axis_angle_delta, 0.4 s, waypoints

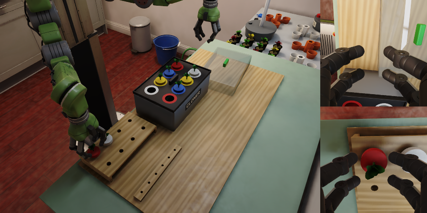R 438 -395 96, -1 1 -100, 0 100 1, 40, tips 19 -28 146, 18 28 146, -18 28 146, -18 -28 146. L 502 310 199, 0 0 -100, 100 8 0, 25, tips 19 20 146, 18 -20 146, -18 -21 146, -18 21 146. Base. Camera 934 -642 774, -43 56 -71, 82 58 -3

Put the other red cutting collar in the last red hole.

right position: 0.0 0.0 -2.5; rotation: -0.88 -0.47 -0.04 0.6; gripper: 4.0; thumb: 0.0 0.1 0.0; index: 0.0 -0.1 0.0; middle: 0.0 0.0 0.0; ring: 0.0 0.1 0.0
left position: 0.0 0.1 0.0; thumb: 0.0 0.0 0.0; index: 0.0 0.0 0.0; middle: 0.0 0.0 0.0; ring: 0.0 0.0 0.0
base: 0.0 0.0 0.0
